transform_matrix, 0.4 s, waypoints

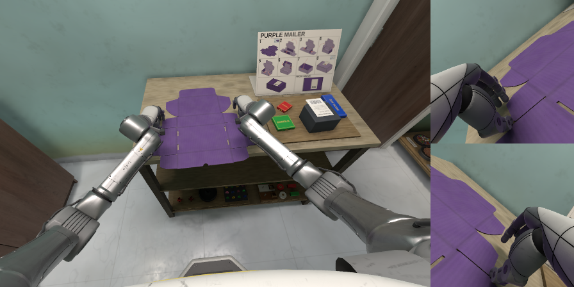R 780 -172 847, 34 7 -94, 92 20 34, 32, tips 13 18 134, 16 86 136, 6 47 80, -11 43 72. L 755 189 843, 35 -5 -94, -93 13 -35, 25, tips 15 -31 134, 25 -72 135, 6 -72 136, -11 -73 131. Base. Head -5 52. Camera 129 -7 1476, 60 -6 -79, -9 -100 0
right matrix: -0.210 0.918 0.336 0.780 0.978 0.198 0.071 -0.172 -0.001 0.343 -0.939 0.847; gripper: 0.032; thumb: 0.013 0.018 0.134; index: 0.016 0.086 0.136; middle: 0.006 0.047 0.080; ring: -0.011 0.043 0.072
left matrix: -0.141 -0.927 0.348 0.755 -0.990 0.131 -0.051 0.189 0.001 -0.352 -0.936 0.843; gripper: 0.025; thumb: 0.015 -0.031 0.134; index: 0.025 -0.072 0.135; middle: 0.006 -0.072 0.136; ring: -0.011 -0.073 0.131
base: 0.000 0.000 0.000
head: -0.092 0.915

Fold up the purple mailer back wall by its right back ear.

right matrix: -0.229 0.914 0.335 0.735 0.973 0.212 0.086 -0.162 0.008 0.345 -0.938 0.845; gripper: 0.041; thumb: 0.012 0.009 0.134; ring: -0.011 0.043 0.071
left matrix: -0.124 -0.932 0.340 0.703 -0.992 0.116 -0.044 0.198 0.002 -0.343 -0.939 0.840; gripper: 0.033; thumb: 0.014 -0.023 0.135
